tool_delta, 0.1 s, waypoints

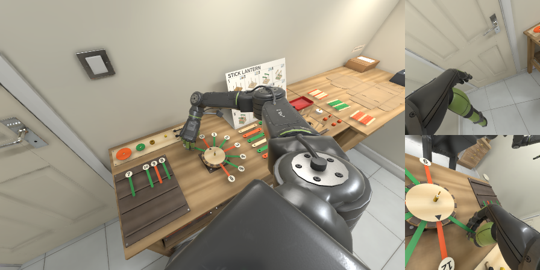R -49 575 442, -9 100 -3, -32 -6 -95, 6, tips 14 34 124, 24 55 125, 6 55 125, -10 43 56, -22 42 51. L -570 262 -174, 0 100 0, 66 0 -75, 96, tips 15 12 123, 21 -106 124, 4 -106 125, -13 -107 122, -28 -104 102. Base. Head -41 48. Camera 606, 0 74 67, 100 0 0

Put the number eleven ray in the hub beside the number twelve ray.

R502500500500499500494t501505499i500498499m500498499r500500500l501500501 L500500500500500500500 B500500500 E502500
